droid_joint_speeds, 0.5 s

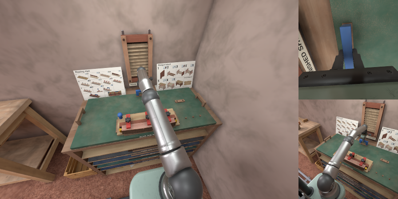R joints -10 71 -23 31 23 72 89, 800 57 98, 14 0 -99, -99 0 -14, 21. Torso joints 572. Base. Camera 13 135 718, 71 -14 -69, -19 -98 0

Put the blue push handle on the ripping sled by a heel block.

[-0.01, -0.06, -0.01, 0.02, -0.01, 0.03, 0.00, 1.00, 0.000, 0.000, 0.000, 0.000]
